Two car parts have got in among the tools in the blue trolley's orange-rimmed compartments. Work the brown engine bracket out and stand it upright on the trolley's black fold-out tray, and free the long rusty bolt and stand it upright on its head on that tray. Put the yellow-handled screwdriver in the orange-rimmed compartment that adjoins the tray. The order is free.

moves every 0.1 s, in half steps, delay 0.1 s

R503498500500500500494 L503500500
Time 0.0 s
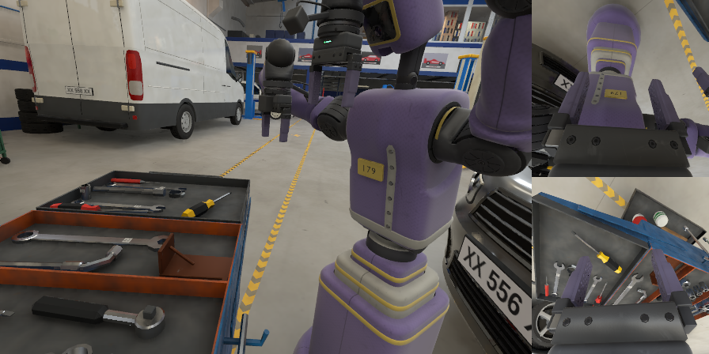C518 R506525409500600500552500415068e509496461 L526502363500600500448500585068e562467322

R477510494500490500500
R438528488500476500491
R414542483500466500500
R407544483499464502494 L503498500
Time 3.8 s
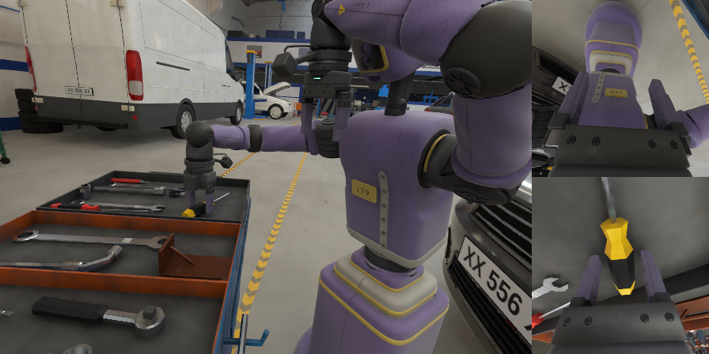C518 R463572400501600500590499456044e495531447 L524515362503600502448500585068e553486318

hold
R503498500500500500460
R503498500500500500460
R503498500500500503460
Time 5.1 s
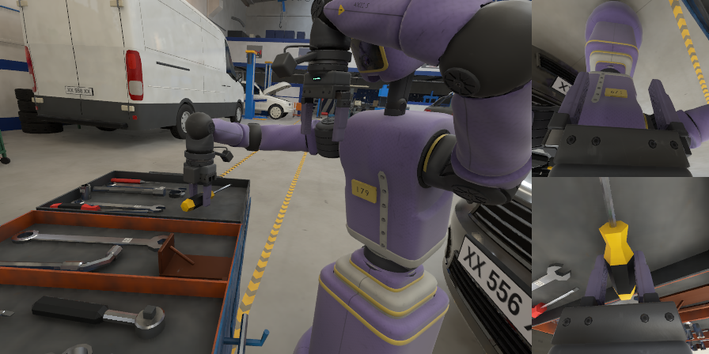C518 R464564399500600500590500456029e494529445 L524515362503600502448500585068e553486318

R506488485500464500500
R507494480500462500500
R508496479500462500500
R508496479500464500500
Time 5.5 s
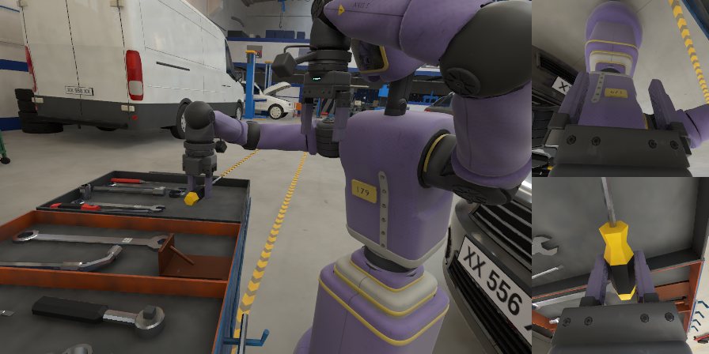C518 R464560396500600500598500481029e492528442 L524515362503600502448500585068e553486318

R508496479500464500500e494496484
R509498477499462502500e493488483
R509498477499462502500e492490480
R509498477500464500500
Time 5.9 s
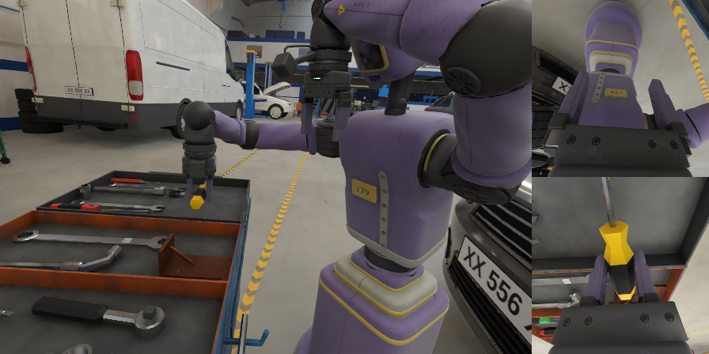C518 R466560391500600500600500510029e491527439 L524515362503600502448500585068e553486318

R509498477500464500500
R508498479500464500500
R508496479500464500500
R508496479499464502500
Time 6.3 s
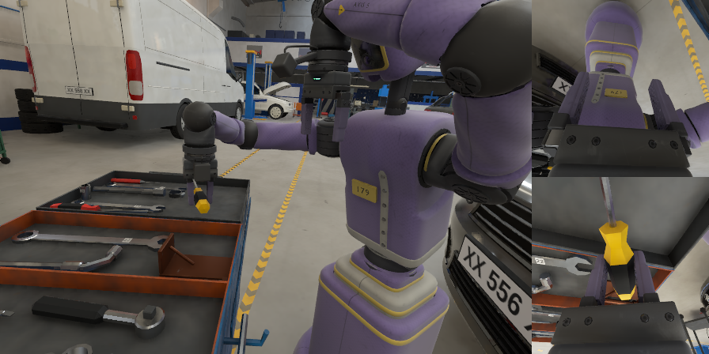C518 R467560385501600500593499537029e490526435 L524515362503600502448500585068e553485318

R509498477499464502500
R509498477500464500500
R509498477500464500500
R509498477499462502500
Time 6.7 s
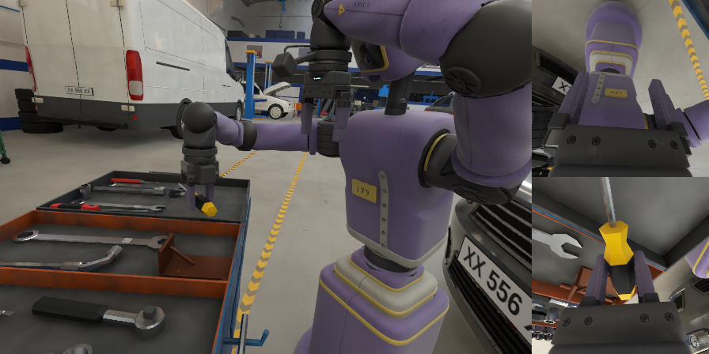C518 R468560380501600500579499562029e489526431 L524515362503600502448500585068e553485318

R508498479499462502500e495486479
R508498479500464500500e495482477
R508496479500464500500
R509498480500464500500
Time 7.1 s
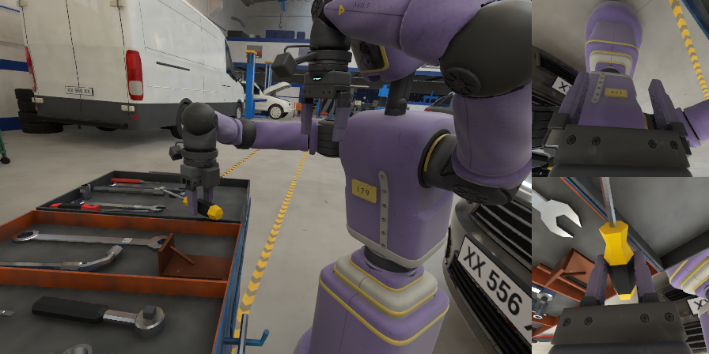C518 R469560375500600500558500582029e488524427 L524515362503600502448500585068e553486318

R509500480499464502500
R508502481499464502500
R507506483500464500500
R507514483500468500500
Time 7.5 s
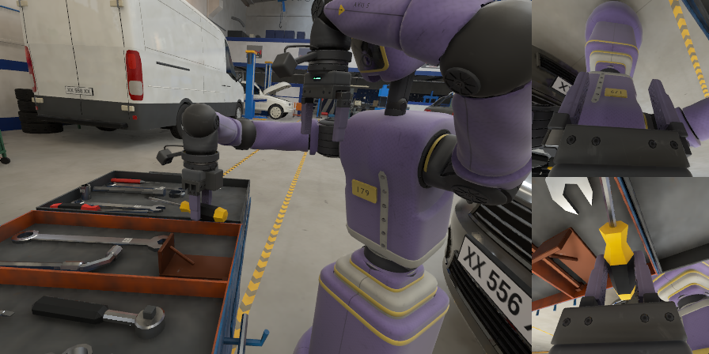C518 R470560371500600500533500595029e488524423 L524515362503600502448500585068e553486318

R506542485500480500500
R504566491
R505556496
R504532498499500502513
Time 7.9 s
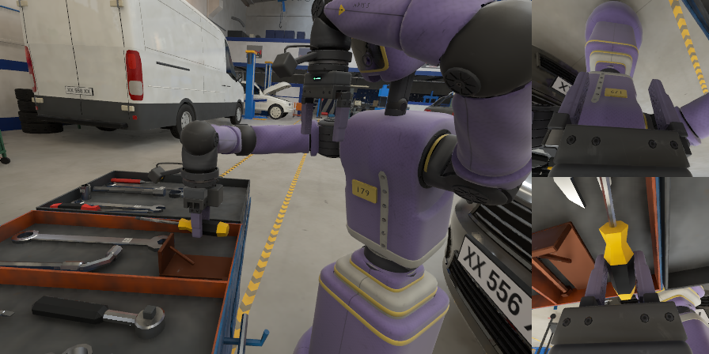C518 R471570368501600501517499599029e488529421 L524515362503600502448500585068e553486319

R503514500
hold
hold
hold
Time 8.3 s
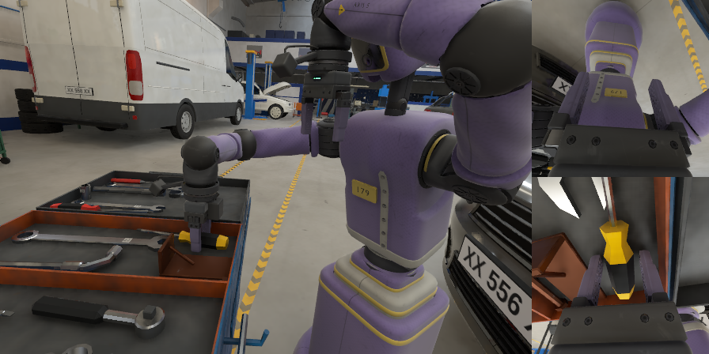C518 R471574368500600500517500599042e488531421 L524515362503600502448500585068e553486319

hold
R503454500
R502412497500500500496
R497412473500494500500
R491434444500488500490
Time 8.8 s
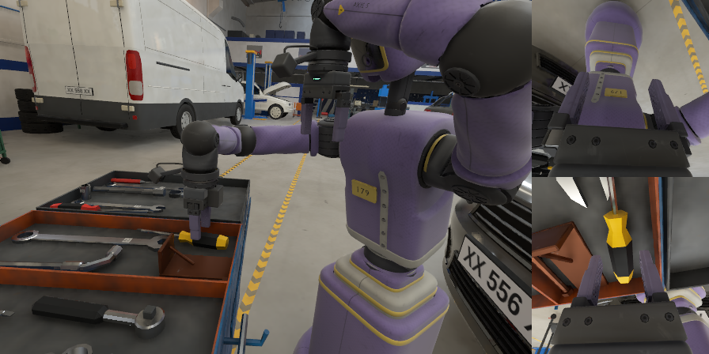C518 R471565367500600500517500599042e488527420 L524515362503600502448500585068e553486319

R485460421500482500500
R484484412500478500500
R492494443
R500496483500496503500
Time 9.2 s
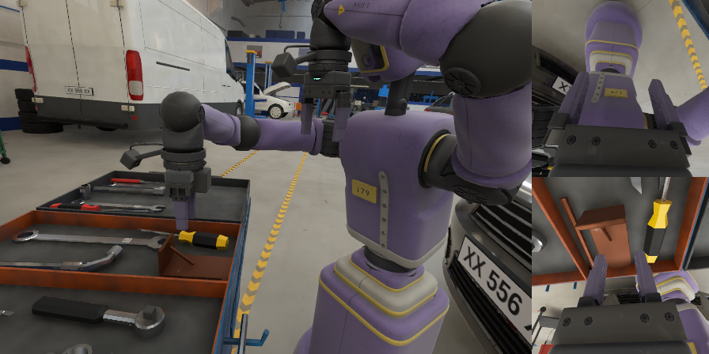C518 R467556352501600500504500600032e490520402 L524515362503600502448500585068e553486319

R503498500
hold
R502504501
R503530502497500500500
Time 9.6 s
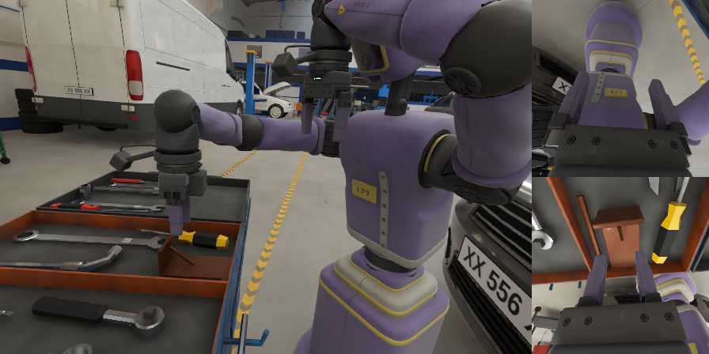C518 R467555349500600501502499600032e491519399 L524515362503600502448500585068e553485319

R503558502e499528509
R502560501499502502500
R503548502
R503540502
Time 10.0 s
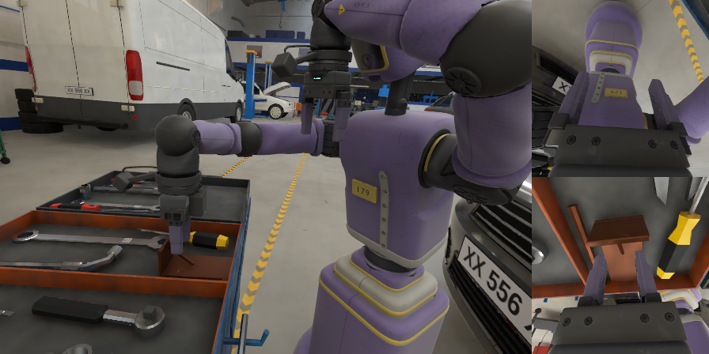C518 R467566349500600500503500600032e490524400 L524515362503600502448500585068e553485318

R503536502
R504522501
hold
hold
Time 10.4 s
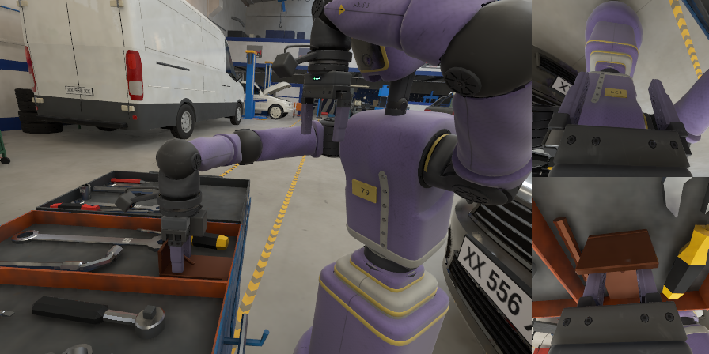C518 R467573349500600500503500600032e491528401 L524515362503600502448500585068e553485318

R502498501500500500468
hold
hold
hold
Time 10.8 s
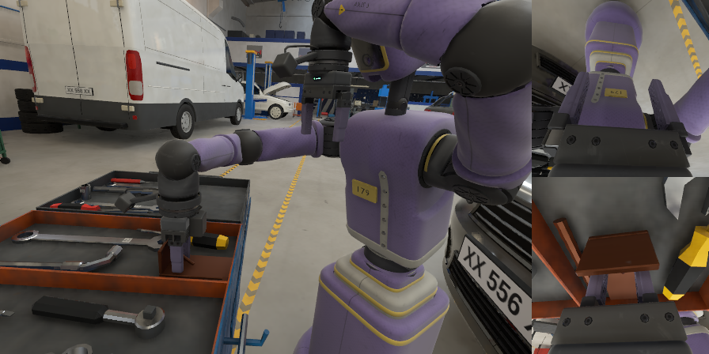C518 R466573349500600500503500600020e491528401 L524515362503600502448500585068e553485318

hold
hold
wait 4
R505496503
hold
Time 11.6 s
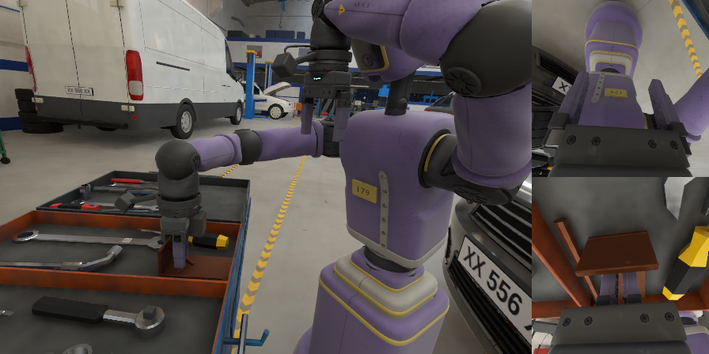C518 R467573349500600500503500600005e491528401 L524515362503600502448500585068e553485318

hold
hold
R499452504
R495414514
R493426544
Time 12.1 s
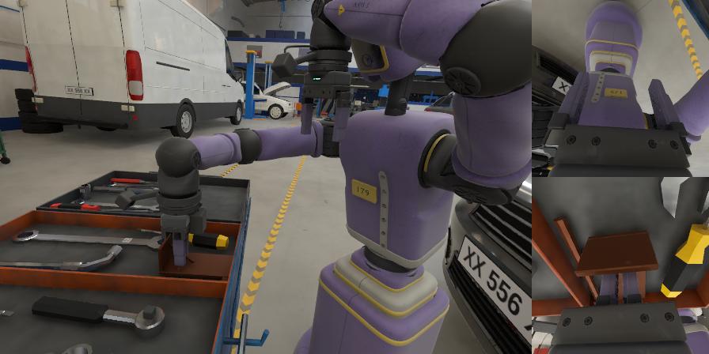C518 R466570350500600500503500600005e490526401 L524515362503600502448500585068e553485319

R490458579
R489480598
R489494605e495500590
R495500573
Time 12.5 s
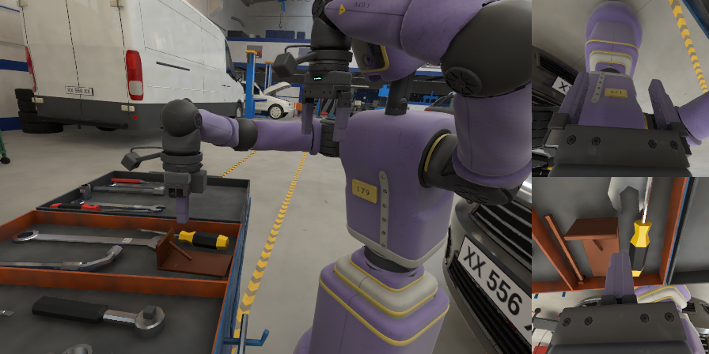C518 R464559364499600499503501600000e488523415 L524515362503600502448500585068e553485318

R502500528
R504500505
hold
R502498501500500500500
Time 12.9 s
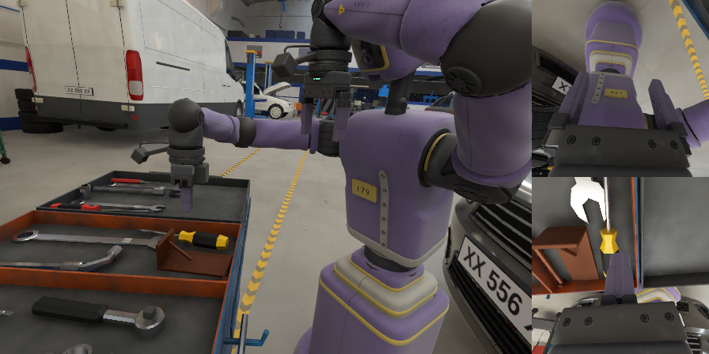C518 R463559373500600499503501600000e488523423 L524515362503600502448500585068e553485318

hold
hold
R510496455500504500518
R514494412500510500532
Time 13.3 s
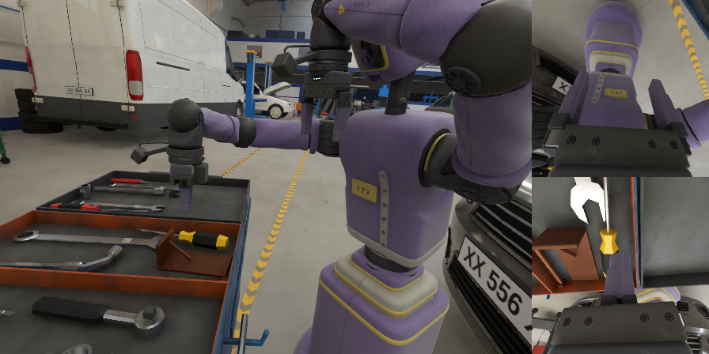C518 R463559374500600499503501600000e488523423 L524515362503600502448500585068e553485318

R515504403502510501500
R514518419502508501500
R509538453500506500500
R506554485
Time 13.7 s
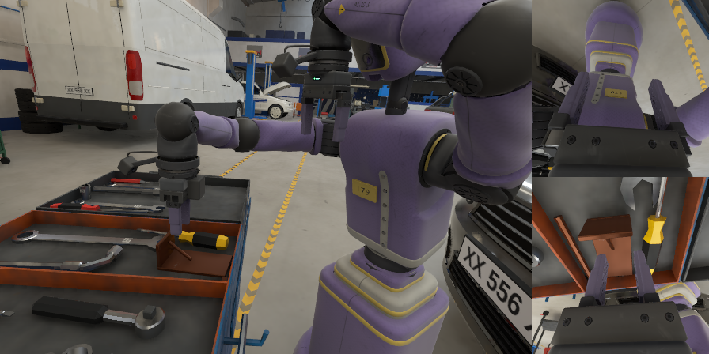C518 R465561355500600501510499600032e489522405 L524515362503600502448500585068e553485318

R503554500
R503544502
R504526501
hold
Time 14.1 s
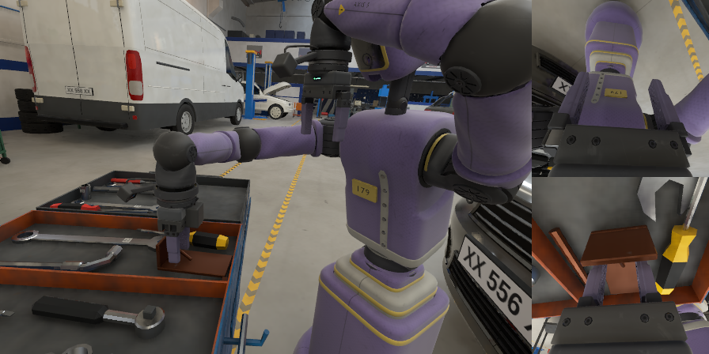C518 R465572353500600501511499599032e490528403 L524515362503600502448500585068e553485318

hold
R503498502499500502468
hold
hold
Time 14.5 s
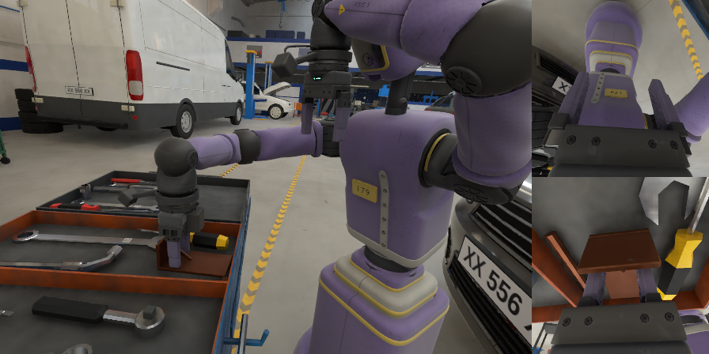C518 R465573353500600500511500599028e490529403 L524515362503600502448500585068e553485318

hold
hold
hold
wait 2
R498456503
